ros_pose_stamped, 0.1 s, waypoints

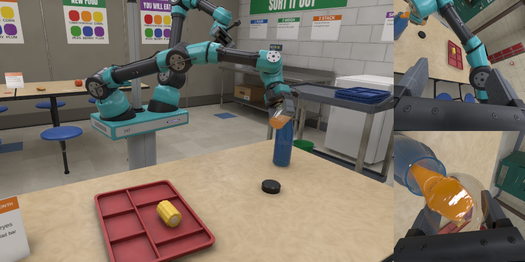R 821 155 226, 57 -29 -76, 79 -5 61, 67. L 399 251 489, 79 -58 -22, -33 -69 64, 94. Camera 1398 -766 500, -72 62 -32, 65 76 2
right_pose: {position: {x: 0.8206, y: 0.1547, z: 0.2259}, orientation: {x: 0.713, y: 0.612, z: 0.129, w: 0.318}}
right_gripper: {position: 0.0671}
left_pose: {position: {x: 0.3989, y: 0.2507, z: 0.4892}, orientation: {x: 0.781, y: 0.033, z: 0.486, w: 0.391}}
left_gripper: {position: 0.0940}

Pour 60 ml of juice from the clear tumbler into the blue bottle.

right_pose: {position: {x: 0.8196, y: 0.1574, z: 0.2275}, orientation: {x: 0.701, y: 0.614, z: 0.113, w: 0.345}}
right_gripper: {position: 0.0573}
left_pose: {position: {x: 0.3987, y: 0.2507, z: 0.4893}, orientation: {x: 0.781, y: 0.033, z: 0.487, w: 0.391}}
